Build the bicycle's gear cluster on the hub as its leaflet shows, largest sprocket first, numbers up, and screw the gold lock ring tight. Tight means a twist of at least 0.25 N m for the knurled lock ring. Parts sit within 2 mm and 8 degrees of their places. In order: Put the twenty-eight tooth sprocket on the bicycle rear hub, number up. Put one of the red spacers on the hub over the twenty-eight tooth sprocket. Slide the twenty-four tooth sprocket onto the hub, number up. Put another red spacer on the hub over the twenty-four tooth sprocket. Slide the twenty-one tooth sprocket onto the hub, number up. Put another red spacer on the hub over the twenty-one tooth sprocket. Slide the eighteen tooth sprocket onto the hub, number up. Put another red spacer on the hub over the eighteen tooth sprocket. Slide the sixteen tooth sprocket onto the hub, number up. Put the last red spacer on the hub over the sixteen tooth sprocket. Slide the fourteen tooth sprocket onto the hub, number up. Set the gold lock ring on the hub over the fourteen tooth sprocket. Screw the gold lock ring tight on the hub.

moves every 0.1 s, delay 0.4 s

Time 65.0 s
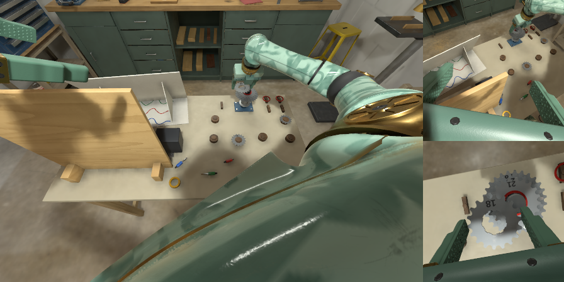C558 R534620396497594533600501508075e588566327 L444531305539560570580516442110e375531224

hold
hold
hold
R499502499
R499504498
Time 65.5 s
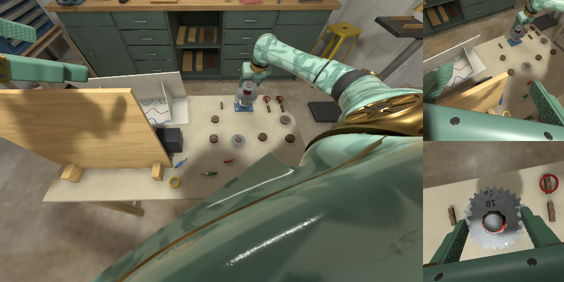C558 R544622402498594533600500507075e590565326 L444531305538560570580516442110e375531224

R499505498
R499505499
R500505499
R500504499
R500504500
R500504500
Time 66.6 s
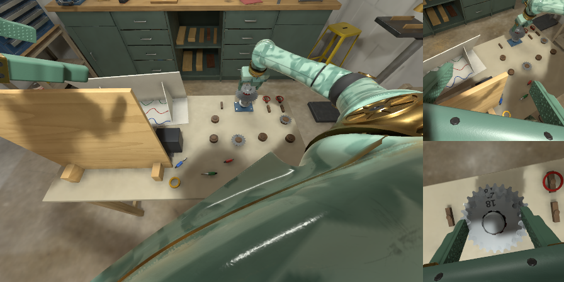C558 R544626401498594533600500507075e589567326 L444531305538560570580516442110e375531224

R501504500
R501504499
hold
hold
hold
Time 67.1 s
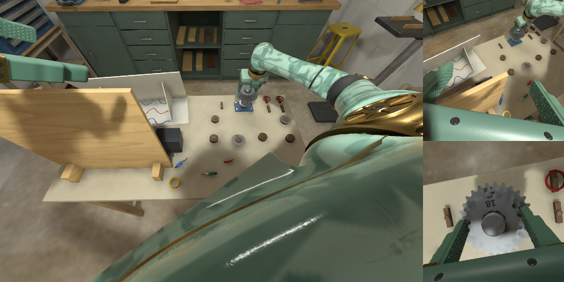C558 R543629401498594533600500507075e588568326 L444531305538560570580516442110e375531224

R500499500500500500512
hold
R500499500
R504487501
R509473503500500500471
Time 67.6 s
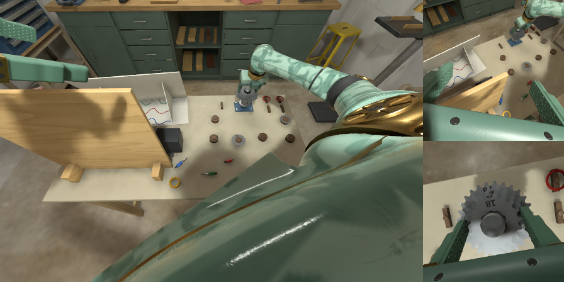C558 R543630401498594533600500507080e588568326 L444531305539560570580515442110e375531224

R523471508501501500500
R539480515501503500500
R549494518501504500500
R551504520501504500500
R546519518502504500500
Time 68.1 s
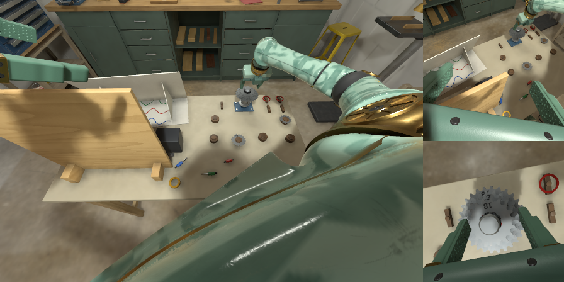C558 R546623402498594534600500507058e590566326 L444531305539560570580515442110e375531224

R537532514502505500500
R526542510502505500500
R516546506502504499500
R508541503502502499500
R504531501
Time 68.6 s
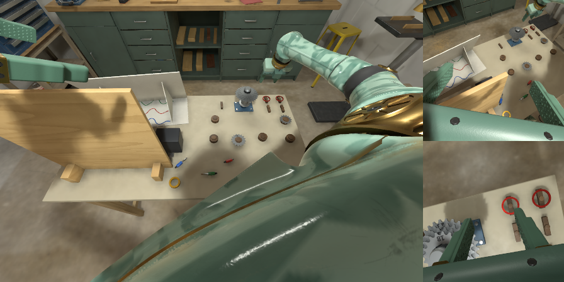C558 R570625412500593536600500499058e594561325 L444531305539560570580516442110e375531224

R502517500
hold
hold
hold
R500507500500501500500
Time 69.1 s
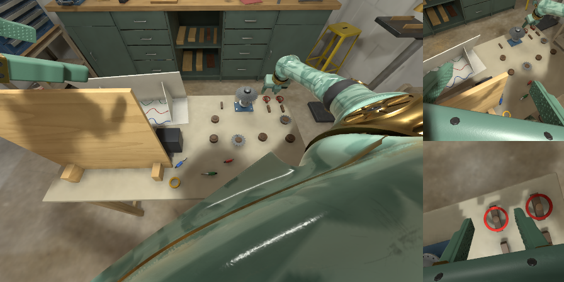C558 R577644414502593537600500495058e587571325 L444531305538560570580516442110e375531224

R500514500
R499517499
R500514499
R500510499
R500507500
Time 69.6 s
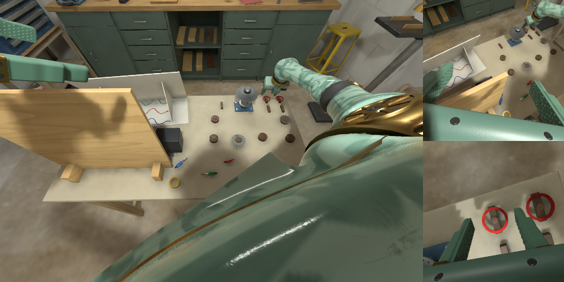C558 R577647414502593538600500494058e585572326 L444531305538560570580516442110e375531224

R500504500
hold
hold
R501499499500500500478
hold
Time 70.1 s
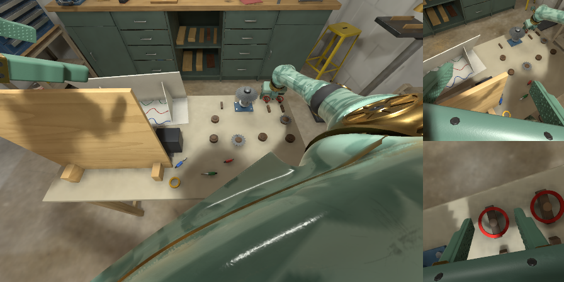C558 R577653414502593538600500494058e581575326 L444531305538560570580516442110e375531224

hold
hold
hold
hold
R498489500500500500490
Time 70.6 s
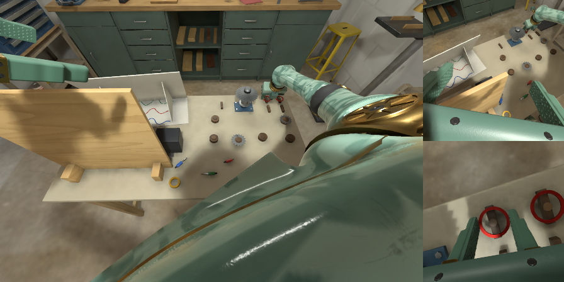C558 R577653414502593538600500494043e580575326 L444531305539560570580516442110e375531224

R495477499
R488466495500499500500
R481460491500498500500
R475456489
R471454489499498501500
R468457488499498501500
R464460486499498500500
